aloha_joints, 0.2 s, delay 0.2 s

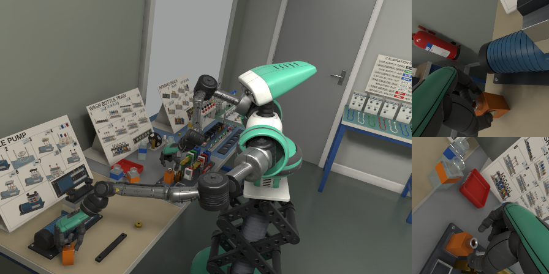R joints 115 2 -110 106 74 -95 115, 408 46 104, -6 -23 -97, 96 -27 0, 26, tips 14 19 125, 15 75 125, 7 43 74, -10 41 65, -22 40 59. L joints 84 66 -86 66 56 -53 33, 600 579 58, -10 23 -97, -91 -41 0, 17, tips 15 -24 124, 15 -69 126, 6 -44 74, -10 -40 66, -21 -39 59. Torso joints 226. Base. Camera 192 1348 882, 6 -91 -42, -98 -14 17
[1.470, 1.146, -1.492, 1.148, 0.974, -0.932, 0.573, 0.17, 0.015, -0.024, 0.124, 0.015, -0.069, 0.126, 0.006, -0.044, 0.074, -0.010, -0.040, 0.066, -0.021, -0.039, 0.059, 2.007, 0.030, -1.917, 1.853, 1.283, -1.664, 2.003, 0.27, 0.014, 0.019, 0.125, 0.015, 0.075, 0.125, 0.007, 0.043, 0.074, -0.010, 0.041, 0.065, -0.022, 0.040, 0.059, 0.226, 0.000, 0.000, 0.000]

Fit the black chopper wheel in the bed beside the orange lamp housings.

[1.469, 1.145, -1.493, 1.145, 0.975, -0.929, 0.572, 0.01, 0.017, -0.046, 0.118, 0.018, -0.045, 0.118, 0.006, -0.044, 0.071, -0.010, -0.040, 0.063, -0.021, -0.040, 0.057, 2.053, 0.200, -1.859, 2.035, 1.211, -1.564, 2.125, 0.27, 0.015, 0.019, 0.125, 0.015, 0.075, 0.125, 0.007, 0.044, 0.073, -0.010, 0.040, 0.066, -0.021, 0.039, 0.060, 0.227, 0.000, 0.000, 0.000]
